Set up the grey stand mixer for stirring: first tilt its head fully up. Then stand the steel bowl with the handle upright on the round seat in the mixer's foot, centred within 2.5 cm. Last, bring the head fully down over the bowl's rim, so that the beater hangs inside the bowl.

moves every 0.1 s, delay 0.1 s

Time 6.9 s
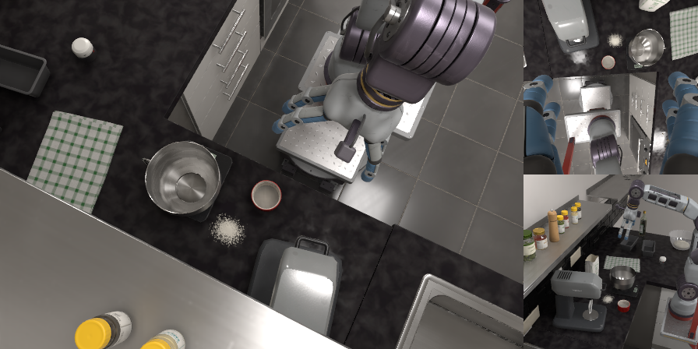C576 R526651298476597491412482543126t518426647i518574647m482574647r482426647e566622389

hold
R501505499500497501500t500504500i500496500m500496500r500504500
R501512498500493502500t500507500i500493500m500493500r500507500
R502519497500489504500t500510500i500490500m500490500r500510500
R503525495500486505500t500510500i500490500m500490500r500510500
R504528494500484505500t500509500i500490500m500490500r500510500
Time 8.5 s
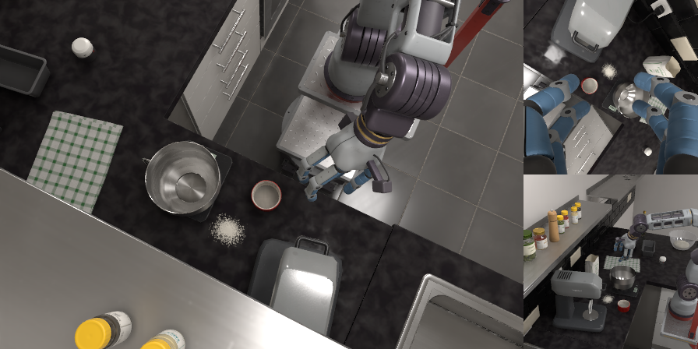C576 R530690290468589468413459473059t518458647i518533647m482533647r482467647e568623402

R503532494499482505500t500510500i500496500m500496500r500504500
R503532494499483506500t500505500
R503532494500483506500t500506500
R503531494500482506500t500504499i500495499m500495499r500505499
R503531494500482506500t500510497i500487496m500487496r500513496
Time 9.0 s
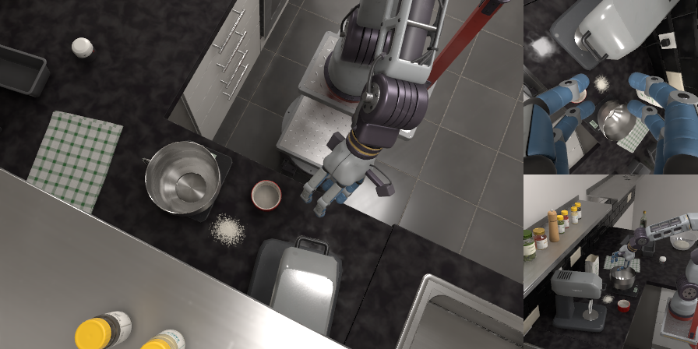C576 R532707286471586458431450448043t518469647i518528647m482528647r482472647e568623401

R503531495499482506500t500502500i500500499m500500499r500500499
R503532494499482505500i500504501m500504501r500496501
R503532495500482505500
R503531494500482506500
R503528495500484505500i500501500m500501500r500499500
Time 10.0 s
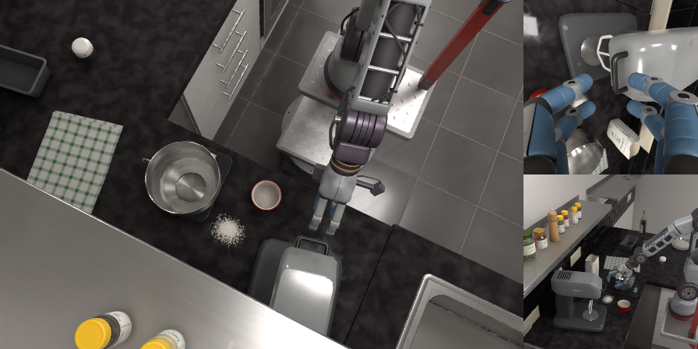C576 R535734281484581444477442422039t518472647i518528647m482528647r482472647e565622386

R501500500500500500500
hold
R500500500
hold
Rt500501500
R499503498498500501500t500504500i500496500m500496500r500504500
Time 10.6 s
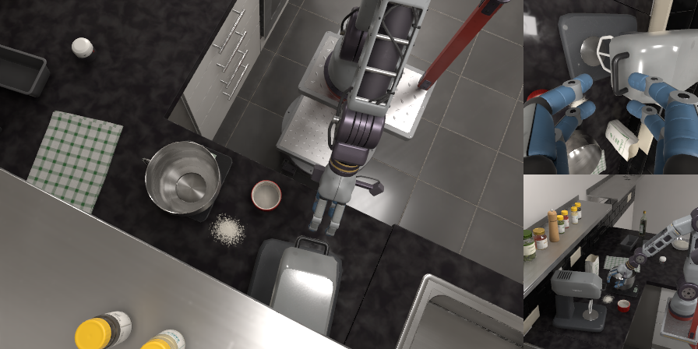C576 R535735281484581444478441422039t518472647i518528647m482528647r482472647e564622385

R498508494495499502500t500506500i500495500m500495500r500505500
R496514490493499502500t500506500i500495500m500495500r500505500
R494517487493500502500t500505500i500495500m500495500r500505500
R494519485493500502500t500502500i500498500m500498500r500502500
R494518485494499502500t500505498i500493498m500493498r500507498
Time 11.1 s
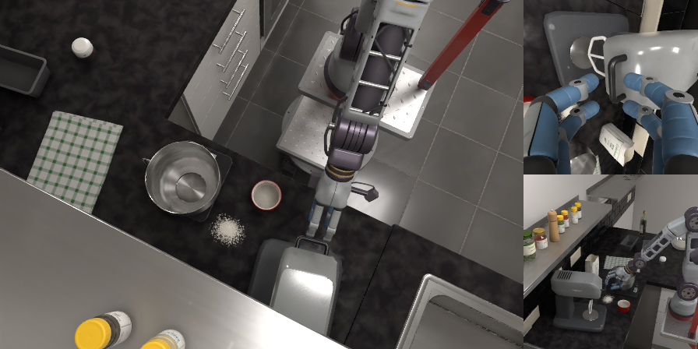C576 R533741276482575436480434428026t518480647i518522647m482522647r482478647e562623378

R495516486496499501500t500502500i500498500m500498500r500502500
R496513488498499500500t500505500i500496500m500496500r500504500
R498508492i500497501m500497501r500503501
R499504497t500504500i500496500m500496500r500504500
Rt500505500i500495500m500495500r500505500
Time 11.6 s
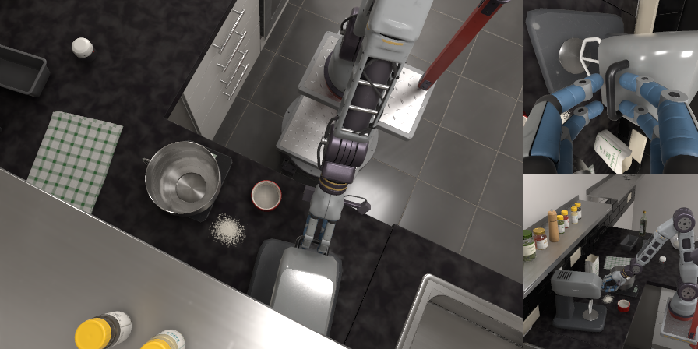C576 R531747270482571432482430431016t518485646i518517647m482517647r482483647e558625365

R500500500t500505500i500495500m500495500r500505500
Rt500505500i500496500m500496500r500504500
Rt500499500i500495500m500499500r500505500
R500500500499500500500t500499500i500495500m500501500r500505500
R500498499i500500499r500505500
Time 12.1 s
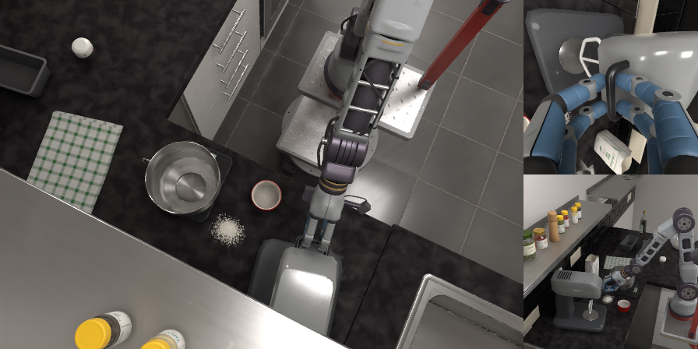C576 R531747270482571432482430431008t518488647i518512647m482514647r482489647e558625364

R500494499499500501500t500505498i500496498m500495498r500504498
R499487497498500501500t500509497i500490496m500488496r500510495
R498479495497500501500t500514494i500484493m500483493r500518491
R497470492496500501500t500515494r500520490
R497462489494500502500t500516493i500489495m500489495r500521490
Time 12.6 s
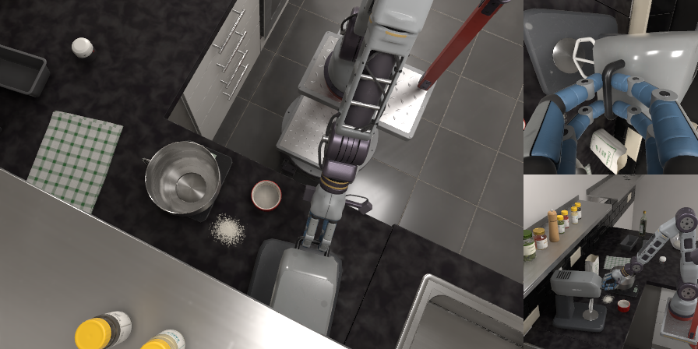C576 R531742268481569430483428433005t518486648i518508645m482509645r482487648e559625367

R496455486493500502500r500519491
R495453482493500502500i500488494m500488494
R493454478493500502500
R493456476493500502500i500485493m500486494r500518492
R492458474493500502500
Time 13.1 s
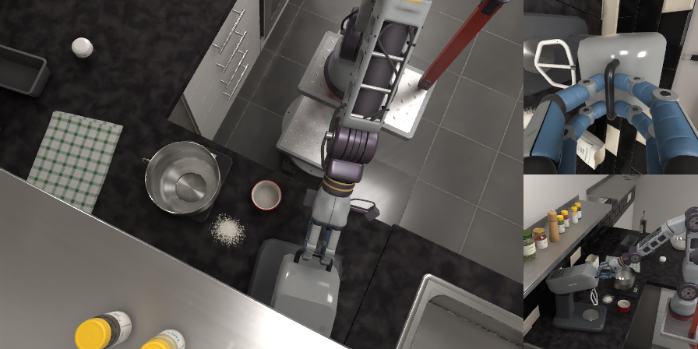C576 R529720260480561423485420441005t518489647i518510646m482511646r482489646e562623378

R491460471492500502500t500512495i500484492m500485493r500517493
R491464470492500502500
R491467469493500502500i500483491m500483492r500516494
R491470470493500502500
R491473471493500502500
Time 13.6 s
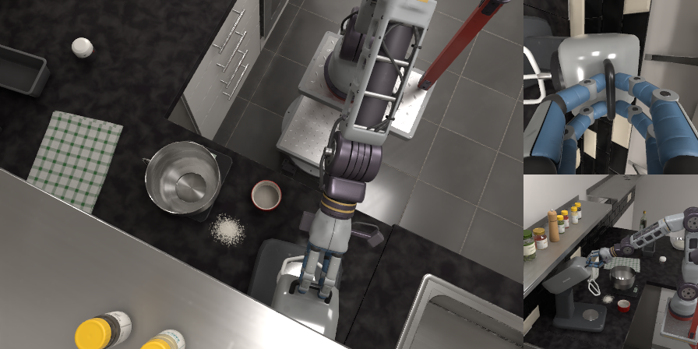C576 R525702244478551417487414451004t518490646i518509647m482510646r482489646e562623376

R492477476494500502500i500486493m500487493r500518492
R494481481495500501500
R496485487i500489495m500490495r500520491
R497488492i500490495r500519492
R498493495t500506498i500495498m500495498r500509497
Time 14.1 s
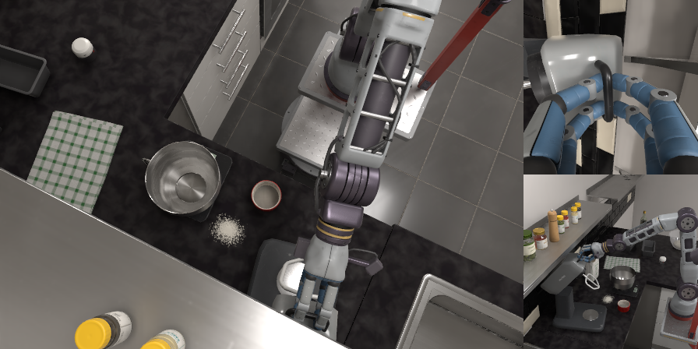C576 R522695232477545414488411457000t519489647i518505645m482506645r482488647e559624368

R498494496t500501500i500502501m500502501r500501500
Rt500501500r500499500
Rt500501499i500505502m500505502
R499498500i500504500r500502498
Rt500504498i500504500m500503500r500502498
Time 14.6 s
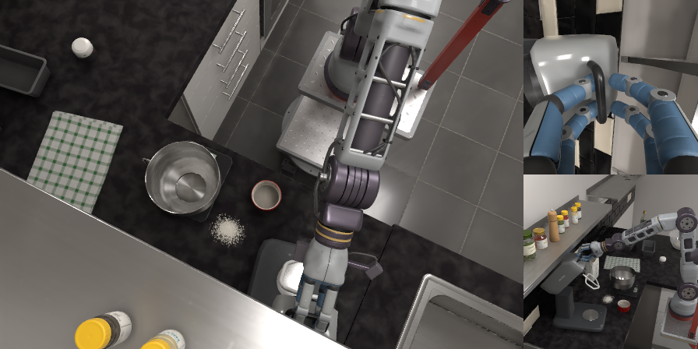C576 R521693231477544413489410458008t519482649i518506646m482507645r482483649e559625367

Rt500501497i500507500m500507500r500499498
Rt500499497i500510501m500509500r500498498
Rm500509501
Rt500502498i500505501m500505501r500501498
R502499506t500501499i500504501m500504501r500500499
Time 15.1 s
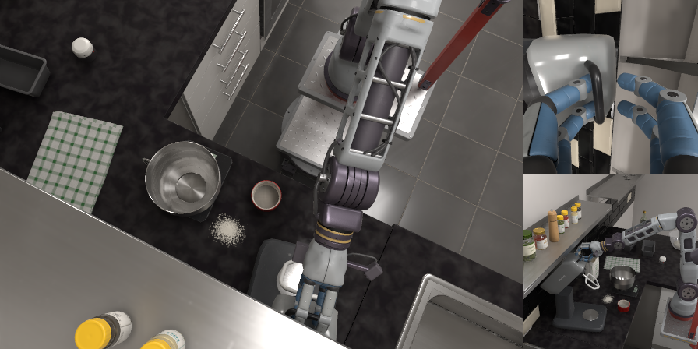C576 R521693230477544413489410458022t519479646i518516646m482517646r482479647e559625367

R504497514t500502499r500500499
R506494525
R507491534t500501500i500498500m500498500
R501496541502502500500t500499500i500500499m500501500r500499500
R492502546503505500500t500497501i500503500m500503500r500498501
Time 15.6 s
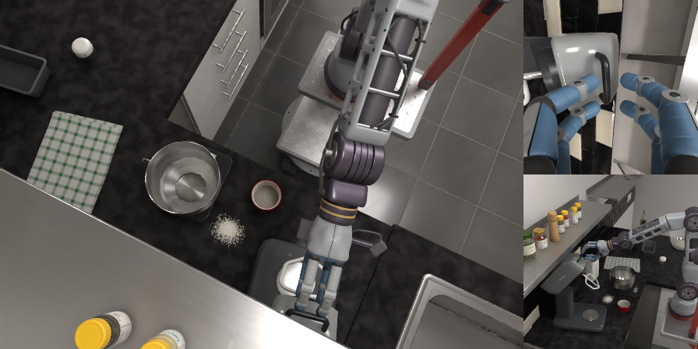C576 R523690242477544413488410458023t519480646i518518647m482518646r482479646e562623376

R482509547504507499500t500494501i500507500m500507500r500495501
R475514546505509499500i500507500m500507500
R471519544506509499500t500497500i500505500
R470521544506510499500
R470524543506510499500
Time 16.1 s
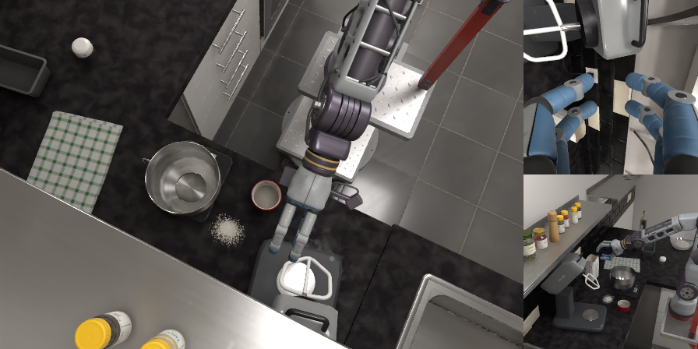C576 R511697266466550421481414453035t519474647i518525646m482526647r482474647e567622392

R471526542506510498500
R471528541506509498500
R472531540505509498500
R473534539505509497500
R474535538506508497500
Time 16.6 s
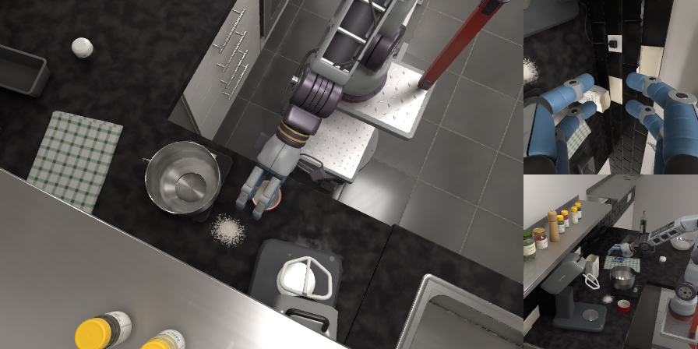C576 R496712287456559432470419449036t519474646i518526646m482526647r482474647e569623394

R474536536506506497500
R475539535507505497500
R476539534507504497500
R477539534507504497500
R476539534507504496500
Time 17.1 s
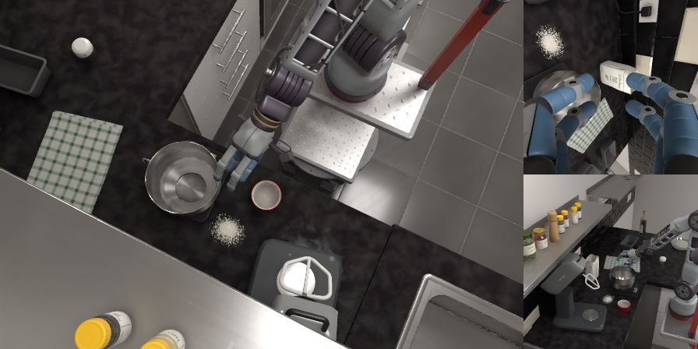C576 R483733305453568444461427444036t519474646i518526647m482526647r482474647e563622386

R476539534507504495500
R477539534505504494500
R477539534504504494500
R478536531503503494500
R481532527502502495500
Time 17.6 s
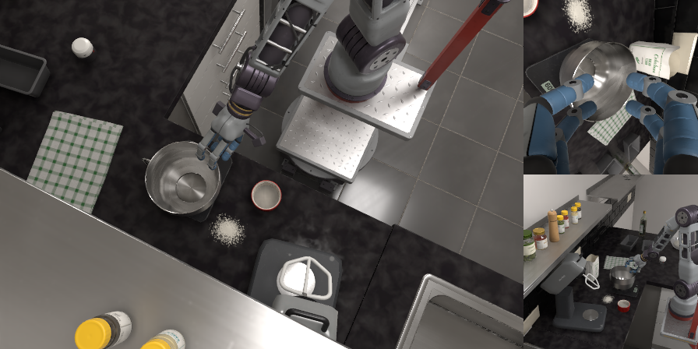C576 R470754323457577453451437440036t519474646i518526647m482526647r482474647e545625376

R485526522502502496500
R489520517502502497500
R493512510501501498500
hold
hold
